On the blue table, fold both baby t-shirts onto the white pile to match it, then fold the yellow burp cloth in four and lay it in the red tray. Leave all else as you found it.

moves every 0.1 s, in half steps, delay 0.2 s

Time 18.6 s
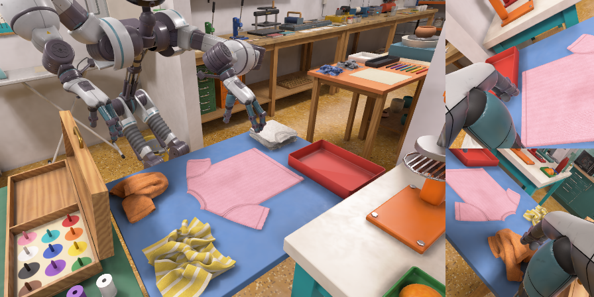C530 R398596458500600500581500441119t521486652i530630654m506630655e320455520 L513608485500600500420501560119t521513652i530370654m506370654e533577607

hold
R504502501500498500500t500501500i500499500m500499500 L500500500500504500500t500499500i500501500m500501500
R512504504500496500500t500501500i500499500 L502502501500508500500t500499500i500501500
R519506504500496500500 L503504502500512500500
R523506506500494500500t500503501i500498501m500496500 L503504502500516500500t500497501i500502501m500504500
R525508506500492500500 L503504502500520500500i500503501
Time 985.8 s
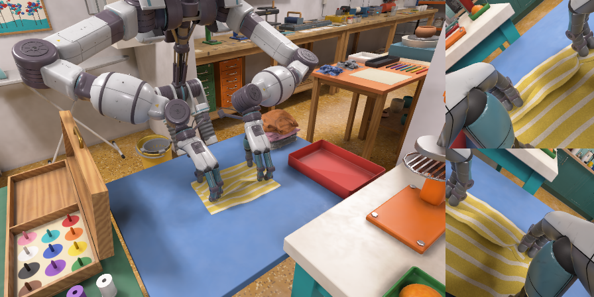C530 R483639430501600498556498417084t522505653i530610655m505610654e359543465 L524637451501600498463502593072t522490653i530399654m506394655e586580568

R505502493t500493499i501506499m501509500 L501502496t500506500i500495500m500496500
R505502493502500501500t500494499i501506499m501509500 L502502494t500503500i500498500m500498500
R505502493m500507500 L503502495t500505500i500495500m500495500
R503502495i500503500m500507500 L503502495t500502500i500498500m500498500
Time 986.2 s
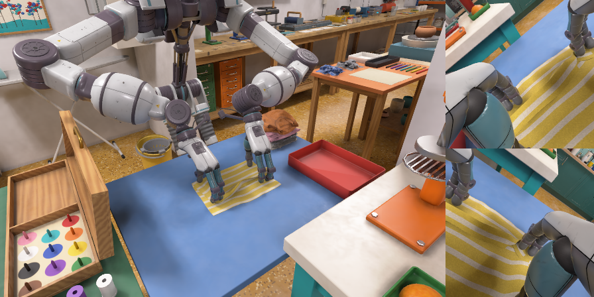C530 R484639430501600498556498417097t521498653i530617654m506615654e360543465 L525637450501600498463502593082t521496653i530394654m506394654e585580568

R503502495t501495500i499499501m499508500 L502502494500500500500t500504500i500495500m500495500
R503502495 L501502496t500502500i500498500m500498500
R503500495t500495500i500500501m499505500 L502502497t500504500i500495500m500495500
R503502495t500495499i500502500 L503502495t500501500i500498500m500498500
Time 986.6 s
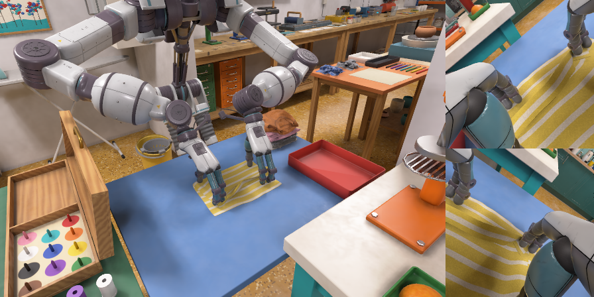C530 R485639429500600498556498417105t521495653i530621654m506622654e361543464 L525637449501600498463502593090t521500653i530390654m506390654e585580567

R503502495t500494499i500504500m500504500 L502502494t500504500i500495500m500495500
R503502495i500505500 L502502494t500501500i499498500m500498500
R505502493t500495499i500507499m500504499 L502500494500500500500t500504500i499495500m500495500
Rt500497500 L502502497t500501500i500498500m500498500
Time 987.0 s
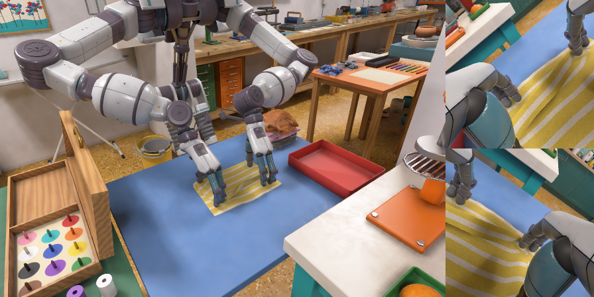C530 R485639428500600498556498417110t522492653i530620655m505626654e362543464 L525637448501600498463502593098t521504653i530386655m506385654e585580567

R503502495t501496499i500508498m501505500 L503502495t500504500i500495500m500495500
R502502494t501500500i500504499m501499501 L503502495t500502500i500498500m500498500
R503502495t501498499i500505498m500500501 L502502494t500504500i500495500m500494500
R503502495i500501499 L501502496t500506498i500495500m500491500
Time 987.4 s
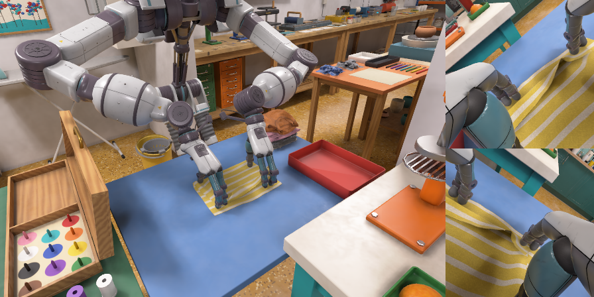C530 R486639427500600499556499417119t522489652i530627654m505630654e362544464 L526637447501600499463501593105t521507653i530381655m506382654e585579566

Rt500500499i500499500 L502502497t500505498m500490500
R501502498t500502500i500498501 Lt501502499i500498500m500493500
R501502498t500503501 Lt501500500m500499500
Rt499500501 Lt501497501m500502500
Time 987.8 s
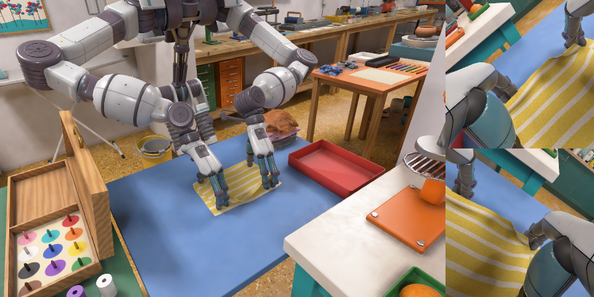C530 R487640426500600499556499417119t522487652i530631653m506630655e363544464 L526637446501600499463501593116t521511652i530375654m506375655e584579566

Lt500496501m500503500
Rt499499500 Lt500494501
Lt500493501
Rt500499499m501499500 Lt500495501
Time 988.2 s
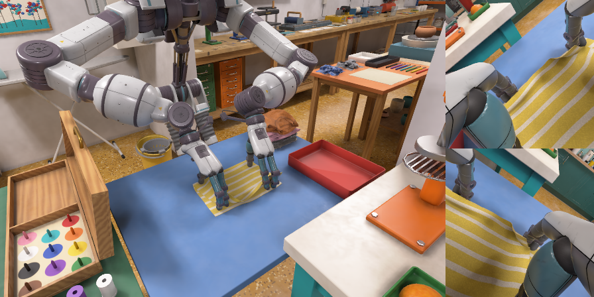C530 R487639426500600499556499417119t522488652i530629654m506630655e363544463 L526637446501600498463502593117t522511652i530374654m506373655e584579566

hold
hold
R501490498 L500490497
R502478497t500503501i500498501m500497500 L502476497t500497501i500502500m500502500
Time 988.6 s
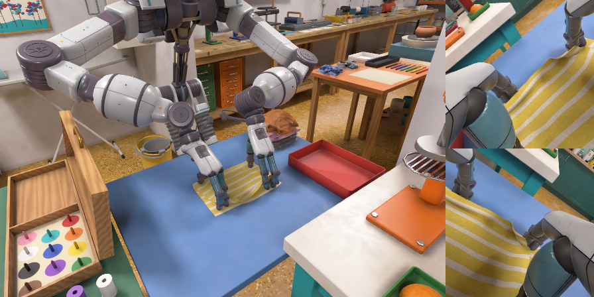C530 R487640426500600499556499417119t521488652i530629654m506629655e363544463 L526637446501600499463501593112t522506653i530374654m506374655e584579566

R503464495t500502501m500498500 L503464495t500500501
R500458497t500504502i500496501 L505458496m500501500
R496456495i500496500m499497500 L507456500t499501500i500501500
R495458494t500509502i500499500m499498500 L509458504t500495500i500504501m500502500e514474498
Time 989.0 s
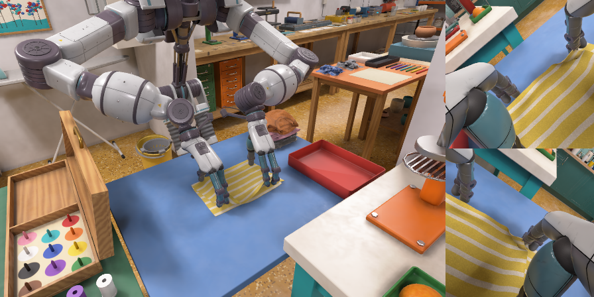C530 R487635425500600499556499417118t522489652i530628654m506627654e363542463 L527633445501600498463502593109t522505654i530376655m506375655e585578565

R496462495t500502500i500505498 L509464504t500502499i500502500m500501500
R496470495t500501500i500504498m500497500 L510470502t500500499i500503500m500504500
R495486497i500503498 L505486503t500491501i500506501m500504500
Lt500499500i500500499m500501500
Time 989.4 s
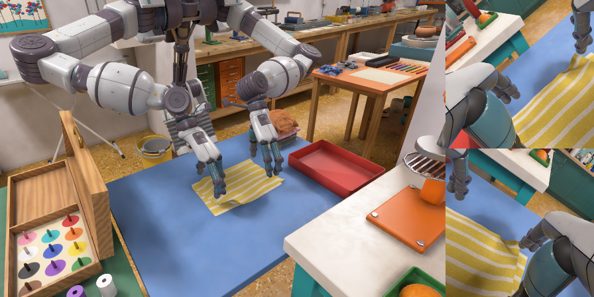C530 R486626424500600498556498417106t522495654i529620656m505625654e360539464 L528624446501600498463502593105t522503654i530379655m506376655e588573565

R500500500i501504498 Lt500498500i500501500m500501500
Ri501505498 Lt500505499i500497499
R501500498t500501500i500507498m500499500 Lt500502499i500499500m500502500
R501498496500494500500t500510502i500503499m500496500 L497498500500506500500
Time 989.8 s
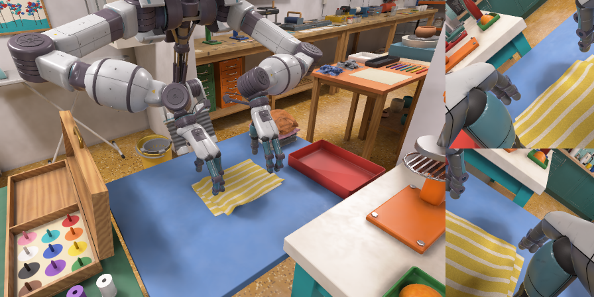C530 R486624423500600499555499417106t522493654i529618657m506623654e359538464 L529622446501600498463502593101t522501654i530381655m506379655e588572565

R503496492500486500500t499500500i500509498m500499500e498488499 L496498502500512500500t500499500i500502500
R504496491501482498500t500500499i500504498m500499500 L495498504502518501500t500497500m500501500
R504496491503480500500t500498499i500505498m500499500 L492498504502520501500i500501500m500502500
R504496488502476501500t500501499 L491498506500522500500i500501500m500501500
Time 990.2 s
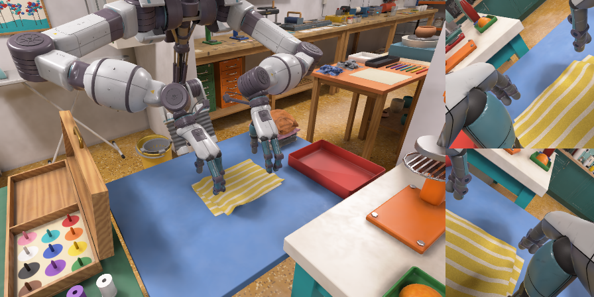C530 R486624422500600498559499420100t522499655i529618657m506620654e359537464 L529622446501600498467502594102t522503653i530380655m506380655e589572566

R506496485500472500500t500502500i500502498m500497500 L488498506500526500500t500492501i500505501m500503500
R508496486501470498500i501500498 L487498505502528501500t500499500i500503500
R508496486503470500500t500505501i500506499m500498500 L482498505502530501500t500495500i500502500e512484504
R509496484502468501500t500517501i500497500m500494500e511484491 L481500506502532501500t500485500i500508500m500505500e512482504
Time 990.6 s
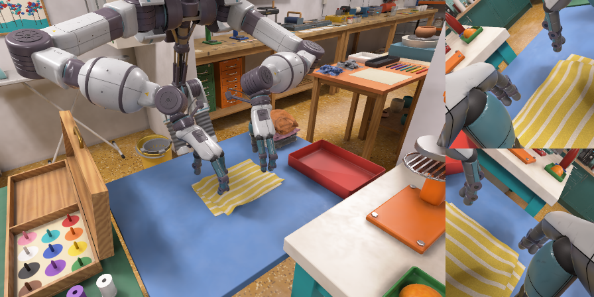C530 R487623420500600499573500431100t522497653i529618657m506619654e359535464 L527621448501600499483501599096t522499653i530383655m506382655e591570567

R512498484500466500500t500501499i500505498m500497500e514484490 L481500506502532501500t500499500i500501500m500503500e510484502
R513496482501464498500t500499499i500499499m500498500e517488490 L480498503500534503500t500502500i500503500m500505500e507486500
R512500484501464498500t500496499i501502497m500498500e519496491 L477500505500534503500t500499500i500501500m500502500e506488499
R514498483501462496500t500501500i500500498m500497500e521502491 L471502506502534501500t500501500i500499500m500501500e502488494
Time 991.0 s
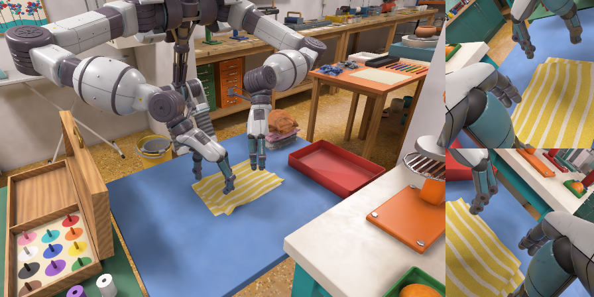C530 R489622417499600500587500451086t522508654i529615657m506614654e361532462 L522621449501600500506500600079t522488654i530390655m506387655e593567568

R517500483502462494500t500504500m500496500 L465502505500534500500t500498500i500502500m500503500e498488489
R519502484500462493500t500504500i500497499m500496500 L459502503499536502500t500499500i500503500m500505500
R524504487500462493500t500504500i500493499m500496500 L456504500500536503500t500497500i500503500
R525504488499462494500t500504500i500491499m500496500 L456506500502534501500i500503500m500505500
